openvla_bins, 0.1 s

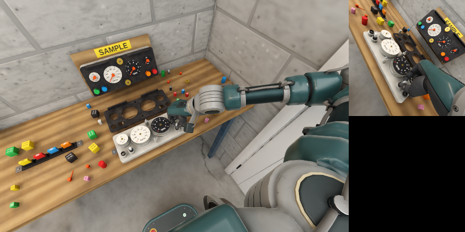R 11 31 624, 1 57 82, -86 -42 29, 0, tips 16 38 124, 16 58 125, 7 46 63, -10 42 56, -22 42 51. Base. Camera 598, 0 -57 -82

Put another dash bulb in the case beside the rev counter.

128 130 130 128 128 128 1 128 128 128 128 128 128 128 128 128 128 128 128 128 128 128 128 128 128
